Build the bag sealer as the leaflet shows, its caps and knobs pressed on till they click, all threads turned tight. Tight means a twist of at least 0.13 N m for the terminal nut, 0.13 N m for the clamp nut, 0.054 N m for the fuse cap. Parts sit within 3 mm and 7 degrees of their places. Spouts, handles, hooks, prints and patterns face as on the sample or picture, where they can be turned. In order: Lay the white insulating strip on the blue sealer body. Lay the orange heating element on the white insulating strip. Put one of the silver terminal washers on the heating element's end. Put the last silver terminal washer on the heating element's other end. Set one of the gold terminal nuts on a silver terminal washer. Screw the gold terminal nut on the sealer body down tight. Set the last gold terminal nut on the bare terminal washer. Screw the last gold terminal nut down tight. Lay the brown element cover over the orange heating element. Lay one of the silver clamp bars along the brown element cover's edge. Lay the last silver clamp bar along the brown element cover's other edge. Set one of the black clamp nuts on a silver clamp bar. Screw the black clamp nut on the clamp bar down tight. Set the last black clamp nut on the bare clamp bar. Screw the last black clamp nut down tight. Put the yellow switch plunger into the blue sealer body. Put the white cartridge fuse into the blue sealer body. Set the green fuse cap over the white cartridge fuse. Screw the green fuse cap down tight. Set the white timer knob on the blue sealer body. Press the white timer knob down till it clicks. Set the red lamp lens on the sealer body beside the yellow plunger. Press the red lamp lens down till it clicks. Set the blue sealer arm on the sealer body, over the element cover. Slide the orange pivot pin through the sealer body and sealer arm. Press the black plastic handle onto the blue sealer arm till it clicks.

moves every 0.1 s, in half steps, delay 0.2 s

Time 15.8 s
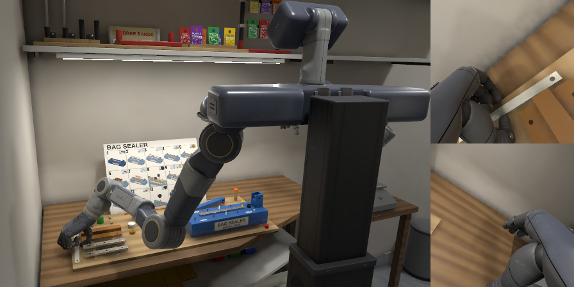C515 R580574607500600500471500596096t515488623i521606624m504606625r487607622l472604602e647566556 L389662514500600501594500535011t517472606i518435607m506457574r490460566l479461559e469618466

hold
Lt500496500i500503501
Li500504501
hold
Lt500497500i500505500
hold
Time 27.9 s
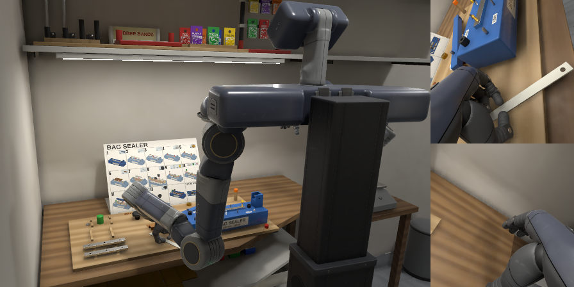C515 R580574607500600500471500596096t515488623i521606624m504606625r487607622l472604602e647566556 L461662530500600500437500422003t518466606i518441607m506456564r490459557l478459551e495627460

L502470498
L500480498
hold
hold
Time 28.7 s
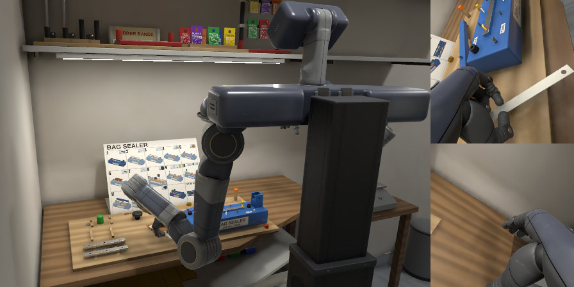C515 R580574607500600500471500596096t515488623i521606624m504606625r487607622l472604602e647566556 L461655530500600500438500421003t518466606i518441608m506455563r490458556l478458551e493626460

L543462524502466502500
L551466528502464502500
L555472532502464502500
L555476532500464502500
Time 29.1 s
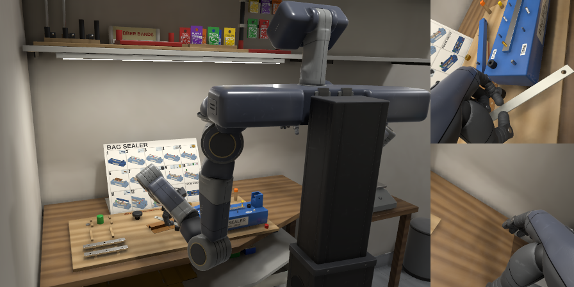C515 R580574607500600500471500596096t515488623i521606624m504606625r487607622l472604602e647566556 L469646534499600500458500409003t518466606i518441608m506455563r490458556l478458551e500627461

L553478532500464502500
L555478532502464502500
L557480532502464502500
L555482532500464502500
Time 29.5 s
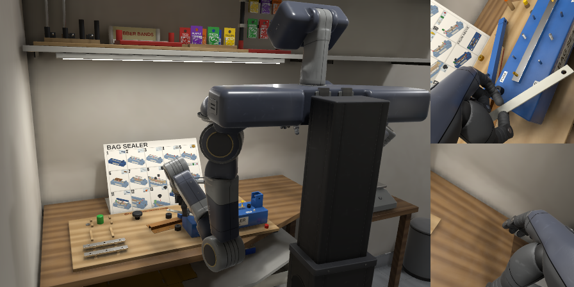C515 R580574607500600500471500596096t515488623i521606624m504606625r487607622l472604602e647566556 L481641542497600500485500401003t518466606i518441608m506455563r490458556l478458551e509627460

L555482532500464502500
L555484532500464502500
L555488532500464502500
L553490532500464502500e406488565
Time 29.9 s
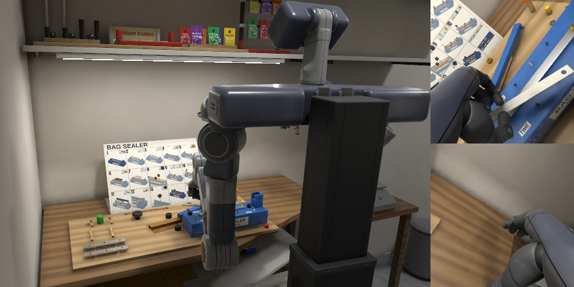C515 R580574607500600500471500596096t515488623i521606624m504606625r487607622l472604602e647566556 L494637550495600499512500401003t518466606i518441608m506455563r490458556l478458551e506627459

L547492528502468500500e421480577
L535496521502476500500e455482566
L526500513500482500500
L514500505
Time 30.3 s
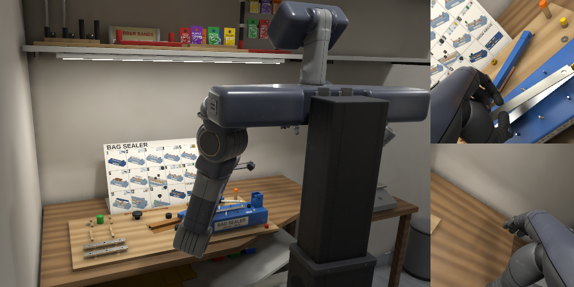C515 R580574607500600500471500596096t515488623i521606624m504606625r487607622l472604602e647566556 L505635557493600498536500407003t518466606i518441608m506455563r490458556l478458551e488625472

hold
L498498498
hold
L498500498
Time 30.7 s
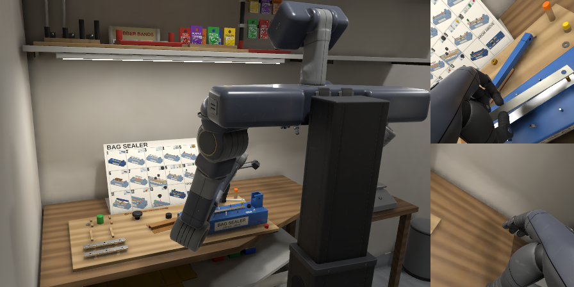C515 R580574607500600500471500596096t515488623i521606624m504606625r487607622l472604602e647566556 L507635558493600497541500409003t518466606i518441608m506455563r490458556l478458551e485624478

L498508498502500496500
L500514496502500494500
L500516496502500494500
L498514496502502494500
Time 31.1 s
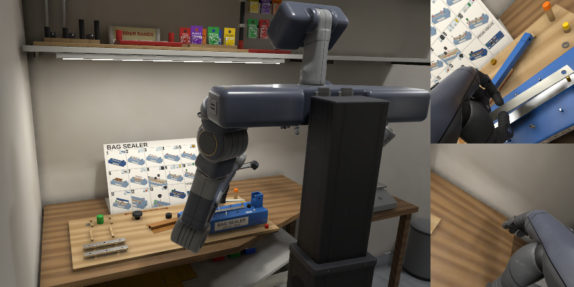C515 R580574607500600500471500596096t515488623i521606624m504606625r487607622l472604602e647566556 L507636558495600498541500409003t518466606i518441608m506455563r490458556l478458551e486624477

L498508498
L500502498
hold
hold
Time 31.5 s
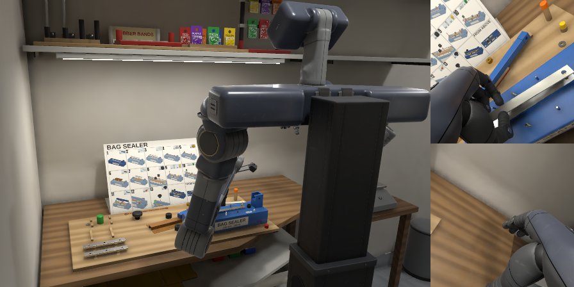C515 R580574607500600500471500596096t515488623i521606624m504606625r487607622l472604602e647566556 L507639558499600499540499409003t518466606i518441608m506455563r490458556l478458551e489625472

L500500498
L500502498502500500500
L498506498
L498510498
L500514498
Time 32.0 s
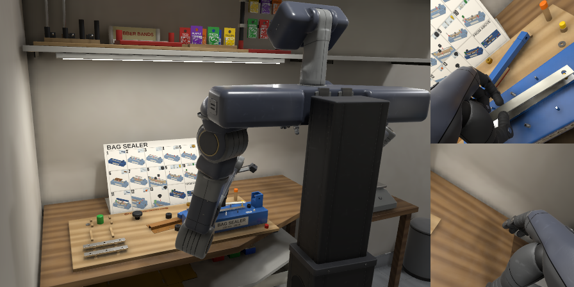C515 R580574607500600500471500596096t515488623i521606624m504606625r487607622l472604602e647566556 L507639558498600499541500409003t518466606i518441608m506455563r490458556l478458551e489625472

L500516498
L500510498
hold
hold
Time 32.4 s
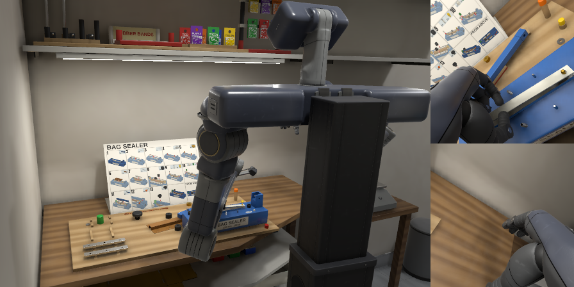C515 R580574607500600500471500596096t515488623i521606624m504606625r487607622l472604602e647566556 L507643558498600499540500409003t518466606i518441608m506455563r490458556l478458551e491626469

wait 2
L498502498502502496500
L496504498504502490500
L496502496504500488500
L500500496504498490500
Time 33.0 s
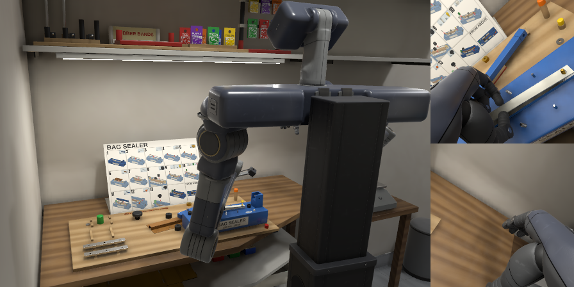C515 R580574607500600500471500596096t515488623i521606624m504606625r487607622l472604602e647566556 L507643559501600500540500408003t518466606i518441608m506455563r490458556l478458551e493626468

L500500496504498494500
L500500494502496498500
hold
hold
